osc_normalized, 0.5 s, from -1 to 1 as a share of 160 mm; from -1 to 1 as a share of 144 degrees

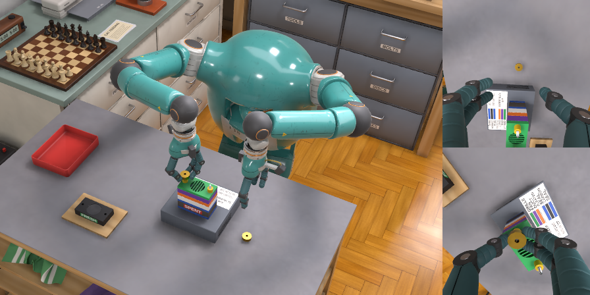R 548 -72 168, 1 0 -100, -80 61 0, 17, tips 0 -18 145, 12 17 146, -12 15 146. L 566 126 187, 0 1 -100, 99 -14 0, 71, tips 0 45 146, 12 -44 147, -12 -44 146. Base. Camera 1637 357 1366, -70 -21 -68, -32 95 3

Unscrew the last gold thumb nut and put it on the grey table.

[0.004, 0.002, -0.004, -0.003, 0.001, 0.415, 0.97, 0.000, -0.024, 0.012, 0.000, 0.014, 0.006, 0.000, 0.016, 0.011, 0.000, 0.000, 0.000, 0.000, 0.000, 0.000, -0.14, 0.000, 0.000, 0.000, 0.000, 0.000, 0.000, 0.000, 0.000, 0.000, 0.000, 0.000, 0.000]
